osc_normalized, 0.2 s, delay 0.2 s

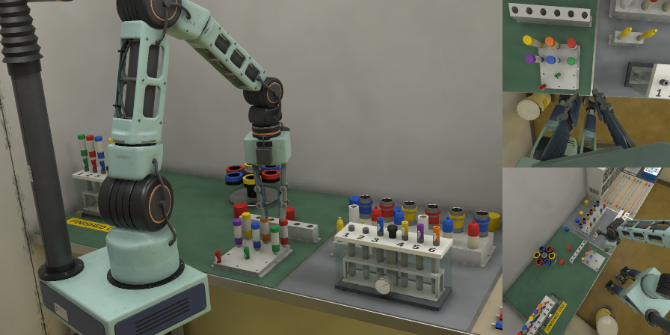R 404 36 1030, 0 -1 -100, 57 -82 1, 30. Base. Camera -589 -1055 1640, 62 72 -32, 74 -67 -7

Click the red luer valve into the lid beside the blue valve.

[-0.124, 0.260, -0.069, 0.008, 0.003, -0.015, 0.57, 0.000, 0.000, 0.000]
